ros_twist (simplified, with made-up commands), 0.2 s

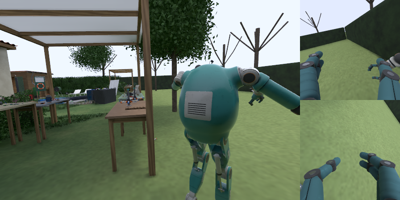R 460 -243 947, 74 17 -65, 57 -67 47, 46, tips 0 -32 146, 12 32 147, -12 31 146. L 448 18 1263, 54 -84 -7, -82 -51 -25, 126, tips 0 75 145, 12 -74 147, -12 -74 147. Base. Camera -1092 -377 1172, 74 66 -13, 66 -75 -4

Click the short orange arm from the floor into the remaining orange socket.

right_twist: {linear: {x: 0.000, y: 0.000, z: 0.000}, angular: {x: 0.00, y: 0.00, z: 0.00}}
right_gripper: {position: 0.046}
right_thumb: {thumb_x: 0.000, thumb_y: 0.000, thumb_z: 0.000}
right_index: {index_x: 0.000, index_y: 0.000, index_z: 0.000}
right_middle: {middle_x: 0.000, middle_y: 0.000, middle_z: 0.000}
left_twist: {linear: {x: 0.000, y: 0.000, z: 0.000}, angular: {x: 0.00, y: 0.00, z: 0.00}}
left_gripper: {position: 0.126}
left_thumb: {thumb_x: 0.000, thumb_y: 0.000, thumb_z: 0.000}
left_index: {index_x: 0.000, index_y: 0.000, index_z: 0.000}
left_middle: {middle_x: 0.000, middle_y: 0.000, middle_z: 0.000}
cmd_vel: {linear: {x: 0.255, y: -0.054}, angular: {z: 0.33}}
